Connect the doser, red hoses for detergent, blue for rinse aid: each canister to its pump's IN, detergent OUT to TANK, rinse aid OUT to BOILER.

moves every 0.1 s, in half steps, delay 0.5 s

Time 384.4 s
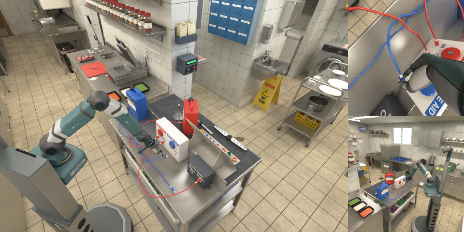C539 R485756458571561464488560579005t515532624i516558626m506545562e413628440

R497526532487472494500
R509528533489476495500
R518526534493482495500
R525522531497488498500
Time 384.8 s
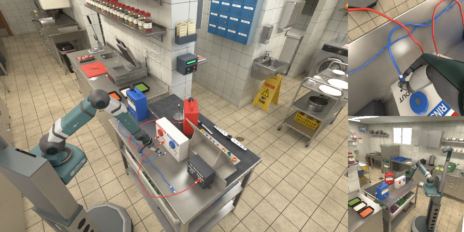C539 R481758465580555476472569567005t515532624i516557626m506545562e412629444

R522514525
R514506515500498500500
hold
hold
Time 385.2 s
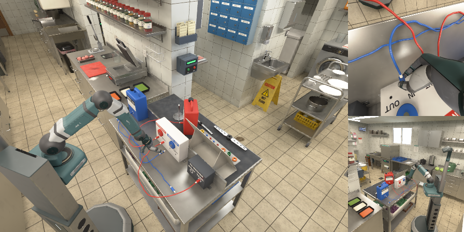C539 R481763472585551488463576554005t515532624i516557626m506545562e413634448

hold
hold
R507500505498500503500
R512498508497500508500
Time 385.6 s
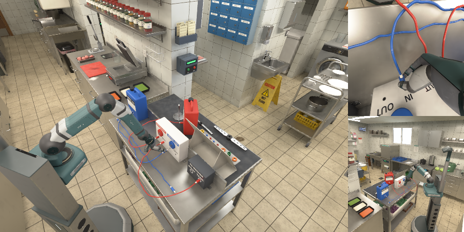C539 R485766477587549492461577550005t515532624i516557626m506545562e415639450

R514498512496500509500
R512500511496500509500
R510500510
R507500507
R507498507
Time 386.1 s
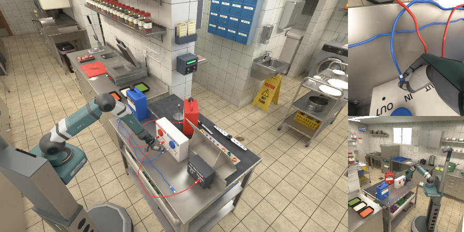C539 R486766477586550492460577550005t515532624i516557626m506545562e415639450

R508498506
R508500506
R508500506
R510500507t501511497
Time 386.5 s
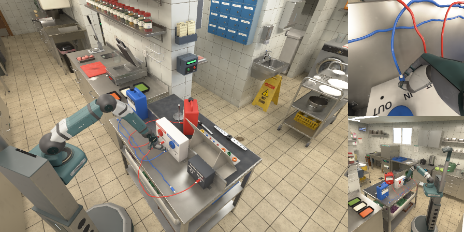C539 R488766479583555490456576548005t515532624i516557626m506545562e416641451

R512498508t500514496i502487495
R512498508t500516495i502485494
R513498509t500518494i503483493
Rt501520493i503480492
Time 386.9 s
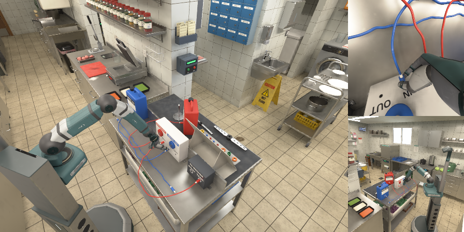C539 R490766480583555490456576548005t515532624i516557626m506545562e416641451

Rt501522492i504479491
R505500503
R502500501
hold
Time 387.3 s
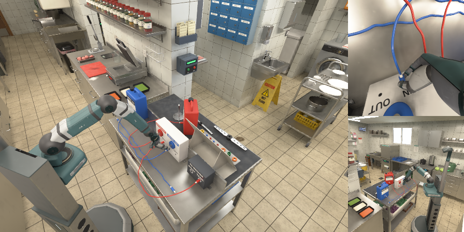C539 R491766481583555490456576548004t516532624i516557625m506545562e416642452

R502500501
hold
hold
Rt500511497i502489496
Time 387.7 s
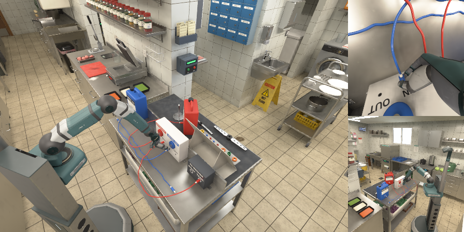C539 R491766481583555490456576548004t516533624i516557625m506545562e416643452

Rt500501500i499500500
Rt500498500i500502500
Rt500496500i499504500
Rt500495500i500507500m500500502
R500500500t499495500i499507499m500497504
Rt500499500i500505500m500500505
Ri500501500m500499508
R498500496501496496500
